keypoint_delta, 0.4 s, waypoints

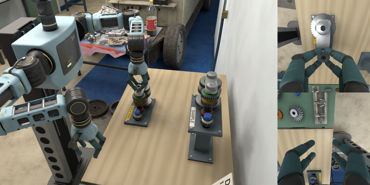R -207 662 559, 0 100 0, -97 0 24, 43, tips 19 -30 131, 19 29 131, -19 30 131, -19 -30 131. L -30 646 912, 0 100 0, 97 0 -24, 6, tips 19 10 130, 19 -13 130, -19 -12 131, -19 11 130. Base. Camera 828, -3 60 80, 100 5 0

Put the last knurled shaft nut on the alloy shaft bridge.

R500500501499499499499499499t500500500i500499500m500500500r500500500 L498502502494500501506500499t499492496i500512494m500516493r500487494 B501500500
